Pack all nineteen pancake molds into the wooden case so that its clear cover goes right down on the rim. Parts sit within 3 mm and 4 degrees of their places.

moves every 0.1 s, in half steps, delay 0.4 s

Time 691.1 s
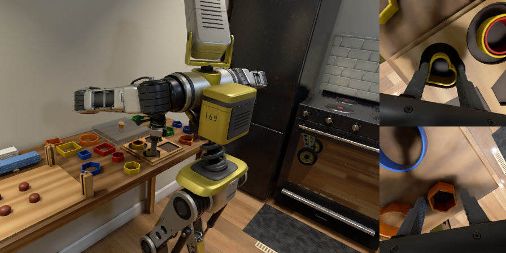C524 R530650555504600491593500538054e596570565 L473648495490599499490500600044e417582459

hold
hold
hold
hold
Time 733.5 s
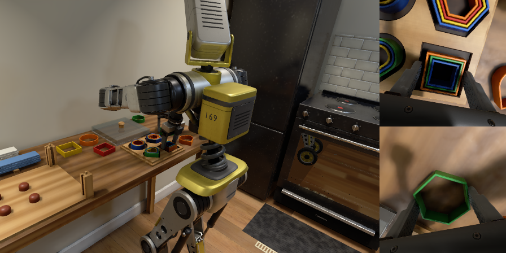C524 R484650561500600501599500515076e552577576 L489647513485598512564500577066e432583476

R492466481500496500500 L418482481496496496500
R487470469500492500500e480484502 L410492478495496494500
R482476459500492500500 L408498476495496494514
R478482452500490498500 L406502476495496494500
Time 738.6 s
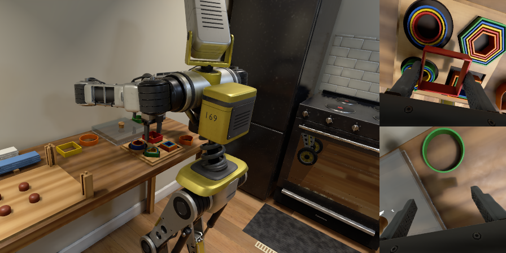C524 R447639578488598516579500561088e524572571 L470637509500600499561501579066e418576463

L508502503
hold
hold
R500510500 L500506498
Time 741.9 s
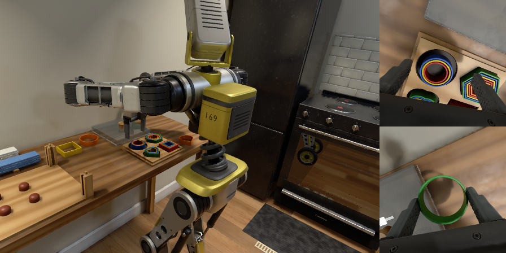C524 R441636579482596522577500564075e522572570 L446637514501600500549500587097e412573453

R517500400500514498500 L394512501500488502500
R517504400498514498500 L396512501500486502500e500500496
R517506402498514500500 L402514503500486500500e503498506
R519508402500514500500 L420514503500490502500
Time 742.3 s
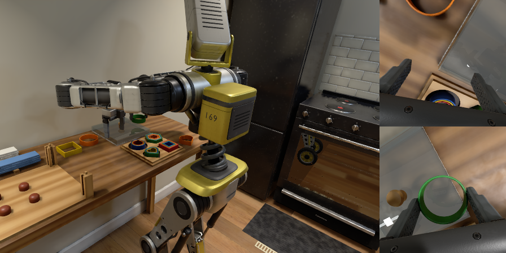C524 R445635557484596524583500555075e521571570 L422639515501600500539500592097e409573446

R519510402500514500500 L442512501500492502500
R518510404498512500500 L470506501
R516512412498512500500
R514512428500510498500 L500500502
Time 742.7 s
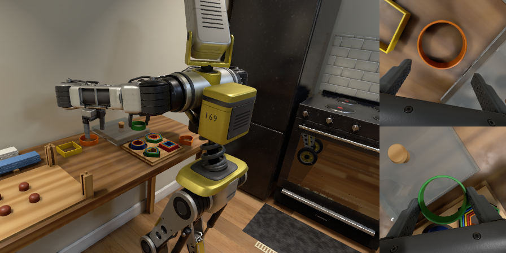C524 R449636535487596525589500546075e514573565 L400642516501600500530500595097e409573445

R509510447500508498500 L500500500
R505508471
hold
R500500500
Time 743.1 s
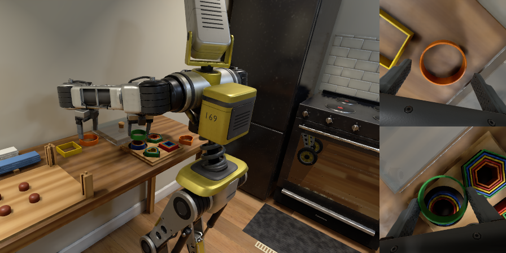C524 R453638515490596526593500538075e505577557 L394643516500600500528500596097e409574447

hold
L500502500
R498504502500500502500 L500512500
R498510502 L500524500
R500522502 L500528500
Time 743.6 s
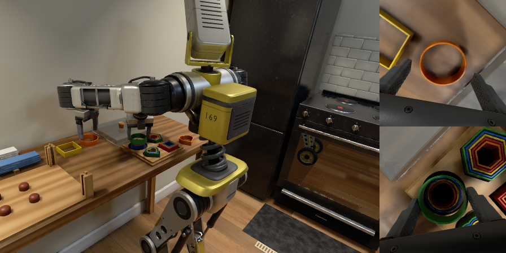C524 R453639510491596526594499535075e501579553 L394643516500600500528500596097e409574447

R500530502 L500528502
R498530500 L500524502
R498528498 L500516500
R500516500 L500508500
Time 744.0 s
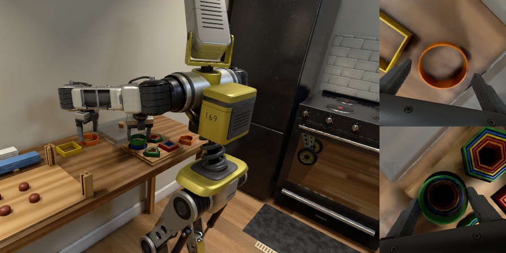C524 R453641510490596526594500535075e502579553 L394646516500600500527500596097e410575447

hold
R500500500
R500500498500500500510 L500500498500500500482
R500500498500500500508
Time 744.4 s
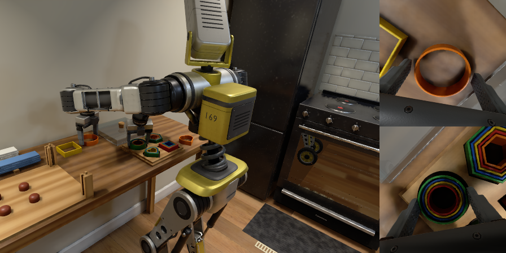C524 R453647510490596526594500535075e502582552 L394651516500600500528500596097e411578448

hold
hold
hold
hold
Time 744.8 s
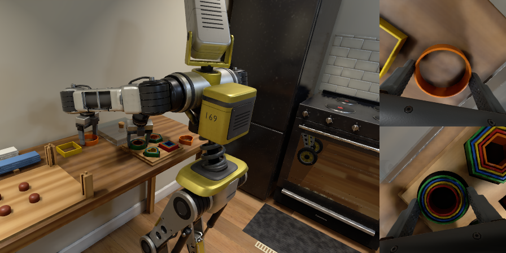C524 R453647510490596526594500535085e502582552 L394651516500600500528500596084e411578448

R500480500 L500480500
R502460502 L502458500
R519454510 L514448501
R538460521496498498500 L530450497500498500500e490472483
R559472533490494495500 L556458495500496500500e490476479
R576486539485492493500 L578468493500496500500e492484481
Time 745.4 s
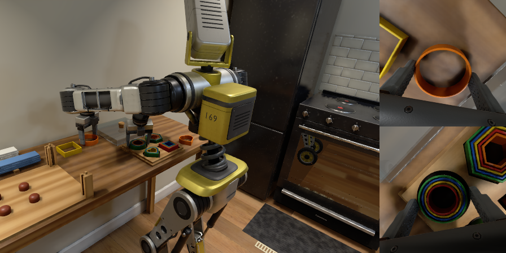C524 R453646510490596526594500535083e502581552 L394650516500600500528500596084e411577448

R586496545485492493500 L588480492500496500500e495492488
R588500546485492491507 L594488492500494498500e498494496
R588504546485492491500 L595496489500494498500
R588508544483492491500 L595498489500496500500
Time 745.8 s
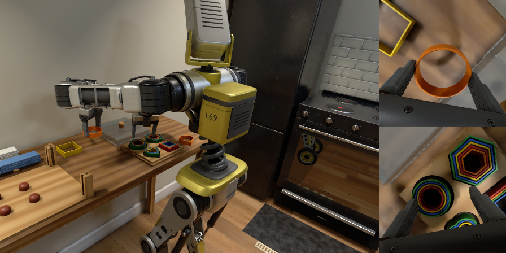C524 R461637514491597522593500537083e508577560 L401639516500600500526500597084e408572444

R588512544483492491500 L596504491500496500500
R586514546485490491500 L594508492500494498500
R584516545487492491500 L590512492500494498500
R578516541487492491500 L584514493e513510531
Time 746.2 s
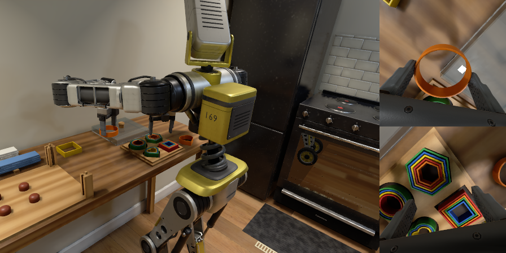C524 R480637524495599510590500543090e531576573 L421636513500600500522500597084e408571443

R563516533489494493500 L568514494500496500500
R546514524491496495500 L548512496
R525508514 L526510496
hold
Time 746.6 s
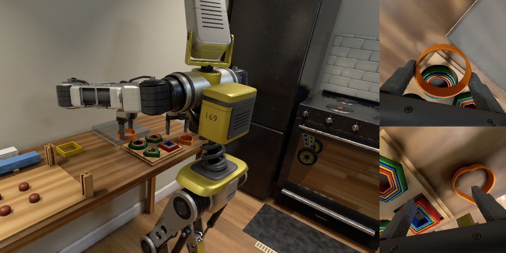C524 R500640534501600498587501549090e557574577 L442637511500600501518500598084e409573447

L500500500
hold
R500502500
R500512500 L500504500498500498500
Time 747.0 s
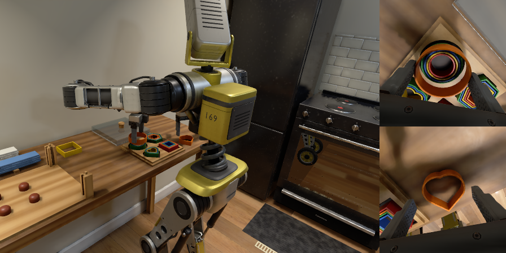C524 R510643539504600491585501552090e571572575 L453640510500600500517500599084e412575451

R500522500502500498500 L500512498
R500526500 L500522498
R498526502500500500500 L500530500
R500524500 L502532500
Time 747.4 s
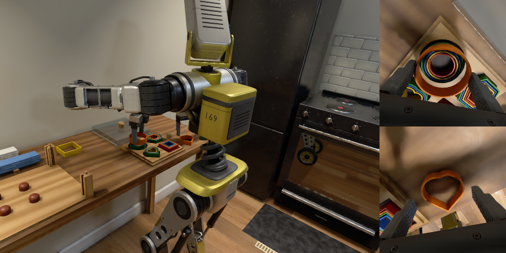C524 R511643539505600491586501552090e571572575 L453640510500600500517500599084e411575451

R500518500 L500528500
L500516500
R500502500
hold
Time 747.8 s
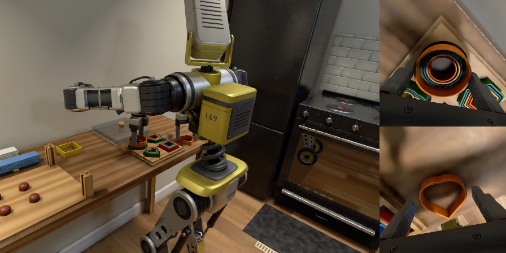C524 R510648539505600492586500552090e570575575 L453644510501600499517500599084e412578451

R500500500500500500482 L500500500500500500510
R500500500 L500500500500500500508
hold
hold
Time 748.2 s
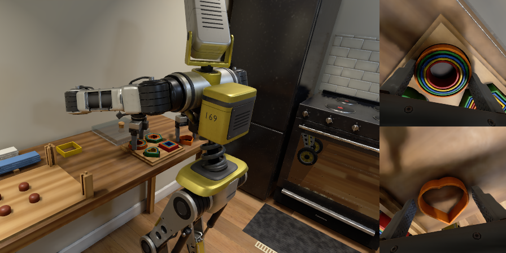C524 R510650539505600492585500552090e569575575 L453648509501600499517500599084e413580451

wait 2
R500482500 L500480500
R500464498 L496460500
R495456492 L480456496500502500500
R487456485500498500500 L461462487500506500500
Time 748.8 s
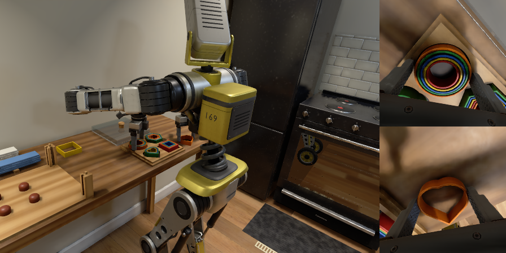C524 R510650539505600492585500552076e569576575 L453648509501600499517500599092e413580451

R471460470500494500500 L436472482500512500500e478468456
R460466453500490500500 L418482477500518500500
R451476444500486498500 L408492476500520500500
R446484439500486498500e398506499 L405498474500520500497
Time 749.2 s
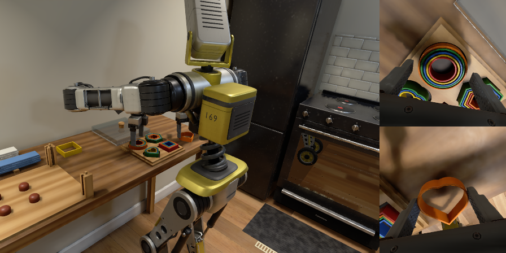C524 R510644538505600492586500552076e570573575 L452642509500600500517500598092e411577450

R446492437500488500500e399506491 L405500472500520502500
R446496435498486502500e404510482 L405502472500522502500
R446500435498486500500 L405506474500522500500
R444502437500488500500 L405508474500520500500
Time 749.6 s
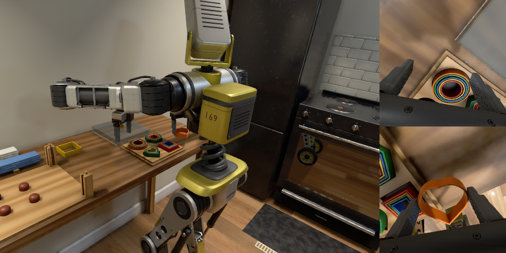C524 R502637529506600492581499558076e555574577 L435637505501600500529500596092e407571439

R444506437500486500500 L405510474500520500500
R446510437498486502500 L407512474500522502500
R450512440498488502500 L411514476500520502500
R455512448500490502500 L418516477500518502500
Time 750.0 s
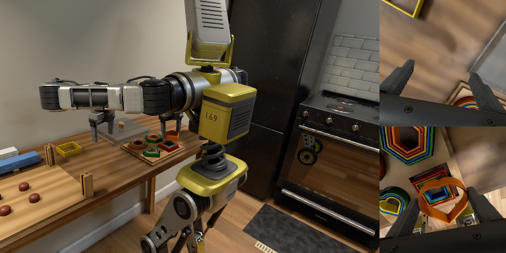C524 R490636515507599493575499566076e533576573 L414638499500600500544500590089e405570428

R462512457500490500500 L432514482500516500500
R473512468500492500500 L451512486500512500500e499498508
R486508483 L473508494
L492502499500502502500
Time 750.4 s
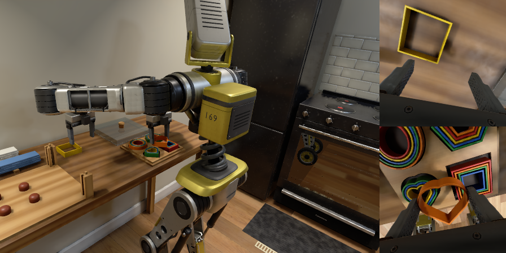C524 R478637502508599493568500573076e515579564 L393640494500600500557500582089e405571424

hold
hold
R500504502 L500510500498500500500
R500510504 L500522500
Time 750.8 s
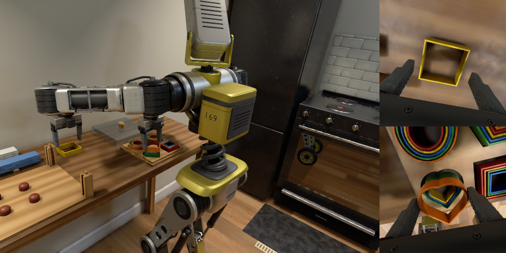C524 R471640495508600494564499577076e507580558 L382643491501600500564499577089e405571424

R500520504 L500530500
R498528502 L500530500
R498532500 L500524500
R500528500 L500516500
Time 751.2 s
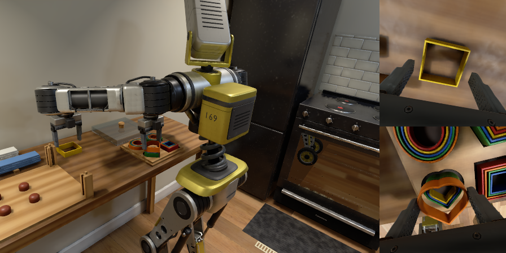C524 R471640495508600494564500577076e507581558 L382643491500600500564500577089e405571425

R500516500500498502500 L500508500
hold
R500500500500500500500
R500500500500500500510 L500500500500500500482
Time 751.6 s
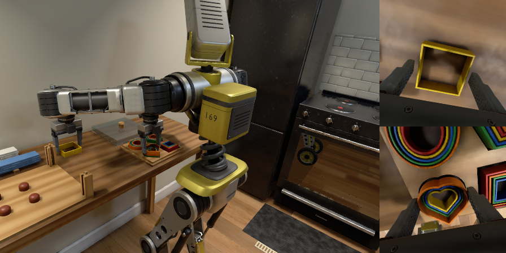C524 R471646495508599494564499577076e508583557 L382650491500600500564500576089e405574426

R500500500500500500509
hold
hold
hold
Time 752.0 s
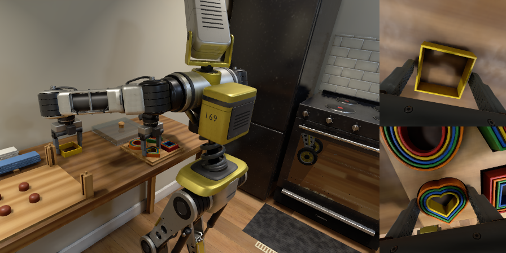C524 R471648495507600494563500577076e508584557 L382651491500600500564500576089e405575426

hold
hold
hold
R500480500 L500498500
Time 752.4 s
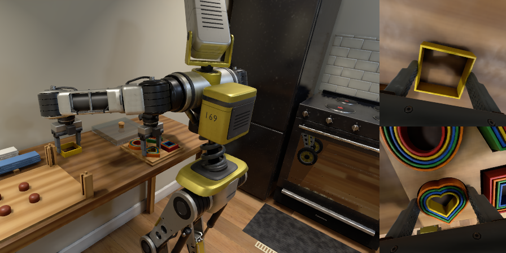C524 R471648495507600494563500577076e508584557 L382651491500600500564500576075e405575426

R498458502 L500496500
R491448511500502500500 L500494500
R480450524502504502500 L500494502
R462456544504506504500 L500492502
R447464559504508504500 L500488500
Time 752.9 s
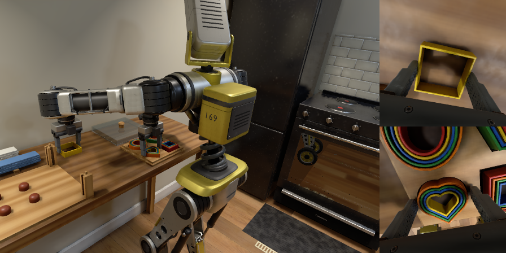C524 R471646495507600494563500577085e508583557 L382651491500600500564500576075e405575426

R440474570505510506500 L500482500
R436484574505510506461 L504476500
R436490574505510506500 L518466504
R436494574507510505500 L539458511
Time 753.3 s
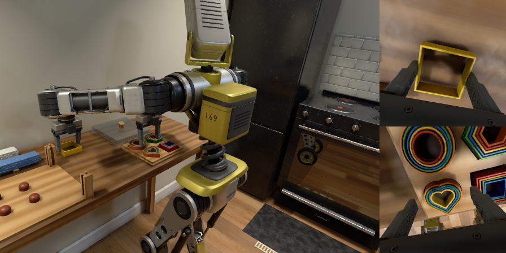C524 R466636501506600496566500575085e508577560 L382649491500600500564500576075e405574426

R435498576507510505500 L566462514
R434500574507510507500 L584474519e498484500
R434504574507510507500 L594482520
R434506574507510505500 L598486521
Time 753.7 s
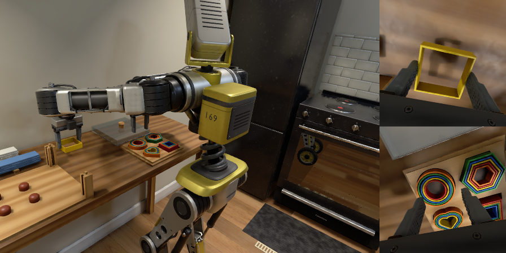C524 R453631517502600498571500570046e509572562 L383644491500600500564500576075e405572425

R438510572507510505500 L598490521
R444512565505510506500 L598494521
R455514554504508504500 L600496523
R465512539504506504500 L598498523e504502542
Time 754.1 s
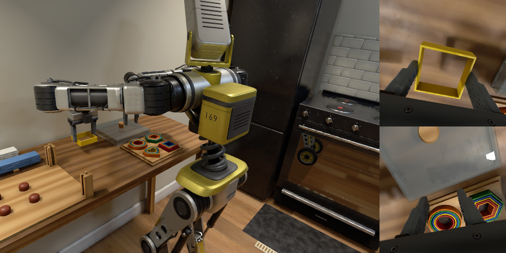C524 R439631534498600503577500564046e506571560 L401637495500600500564501577075e404569424

R482508520 L598500521e506502548
L598500521e511504555
R498500500 L600502521
L600504521
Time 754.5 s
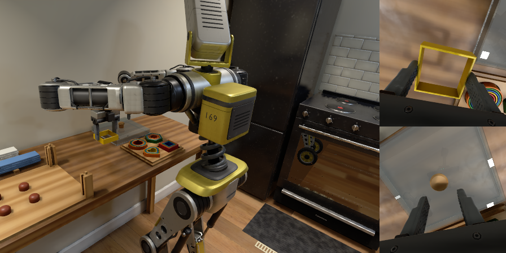C524 R427634548496600507581500559046e500571554 L423636499500600499564501576075e405570431

L598504521502498500500
L598504521
L598506523
L598508523
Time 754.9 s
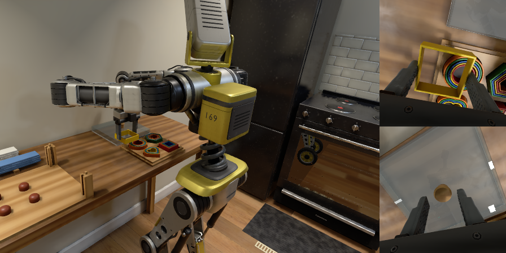C524 R424634551495600508582500558046e499572552 L442636503500600499564501577075e408571443

L594510520e548514568
L586510518e550512562
L570510516e544512548
L553510511500500498500e535514533
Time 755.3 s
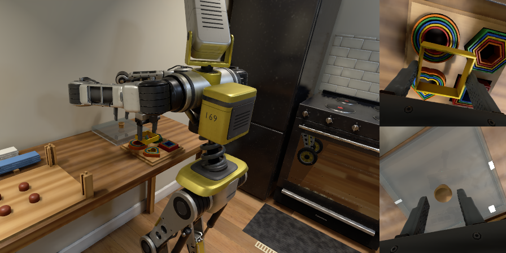C524 R424635551495600508582500558046e499572552 L467637508499600500564500577075e415575459

L529506505e518506517
hold
hold
hold
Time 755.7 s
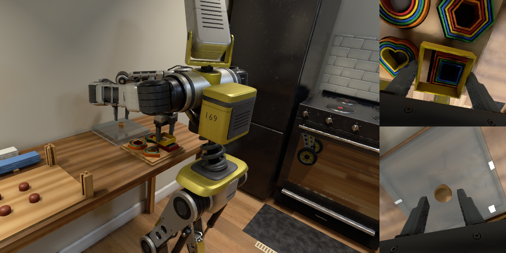C524 R424635551495600508582500558046e499572552 L486639512499600500564501577075e426578472

R500516500500500502500 L500504500
R500530498502498502500 L502512500
R502534498 L502522500
R500530498500500500500 L500530500
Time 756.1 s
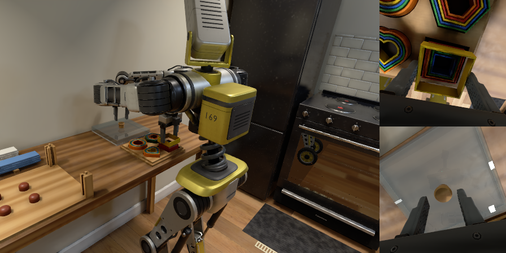C524 R424635551495600508582500558046e499572552 L489640513500600500564500577075e428578474

R500524500 L500532500
R500518500 L500528500
R500510500 L500516500
hold
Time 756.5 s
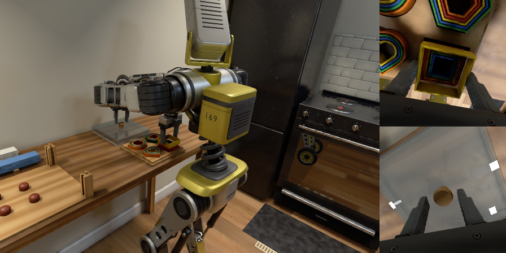C524 R424640550494599509581500558046e499574552 L489642513500600500564500577075e429580474

hold
R500500500500500500478 L500500500500500500510
L500500500500500500509
hold
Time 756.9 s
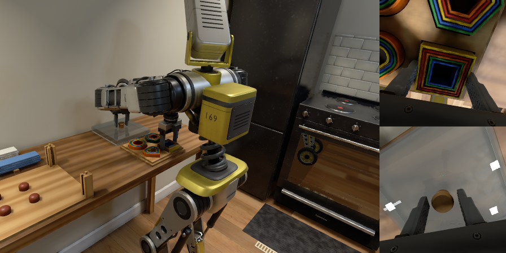C524 R424644550494599509581500558046e499576551 L489648513500600500564500577075e429583474

hold
hold
R500500500500500500491
hold
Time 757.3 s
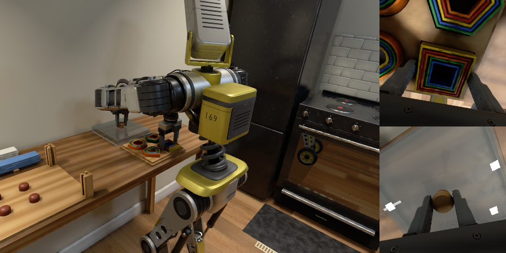C524 R424644550494599509581500558032e499576551 L489648513500600500564500577084e429583474

hold
R500498500 L500480500
R500496500 L498458498
R500494500 L485444493
R500492500 L471440487500498500500
R500492500 L446444475498494500500
R500490500 L422450463498492500500e442462439
R500488498 L408462456500492500500
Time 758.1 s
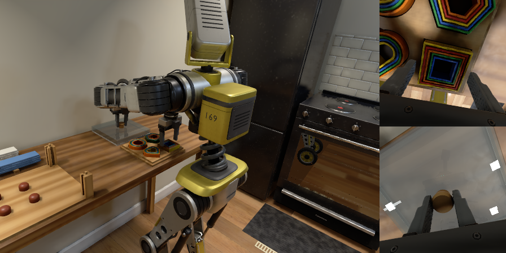C524 R424644550494599509581500558032e499576551 L489642513500600500564500577084e429581474

R500482498 L404472454500492500526
R500478500 L404478454500492500500
R502474498 L402482455500492502500
R513466491 L401488453498492502500
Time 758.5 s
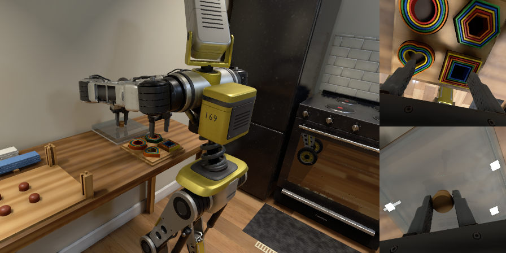C524 R424642550494599509581500558032e499575551 L475630507500600500560500580084e419573465

R526458480 L401492453498492500500
R547462464 L402494455500492500500e487486403
R562468448 L399498453500492502500e493482404
R573480441 L399500453500492502500
